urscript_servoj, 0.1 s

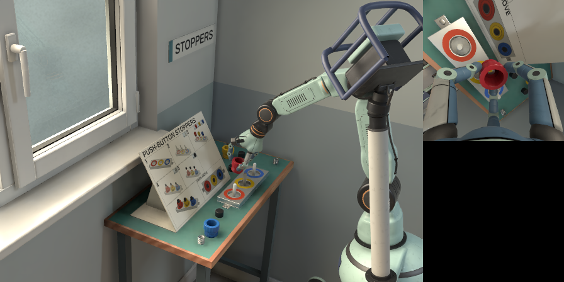R joints -1 -1 116 0 29 57, 475 7 120, 40 1 -92, 52 -83 22, 47, tips 0 -32 146, 26 15 146, -28 16 146. Torso joints 106. Base. Camera -207 1464 997, 43 -78 -44, -86 -50 5
servoj([-0.0152, -0.0227, 2.0290, -0.0045, 0.5078, 0.9900])
rq_move(170)
set_thumb([0.000, -0.032, 0.146])
set_index([0.026, 0.015, 0.146])
set_middle([-0.028, 0.016, 0.146])
set_torso([0.106])
set_base([0.000, 0.000, 0.0000])

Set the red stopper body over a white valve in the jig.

servoj([-0.1092, -0.0193, 1.9849, -0.0338, 0.6453, 1.0369])
rq_move(196)
set_thumb([0.000, -0.024, 0.144])
set_index([0.016, 0.009, 0.143])
set_middle([-0.016, 0.010, 0.143])
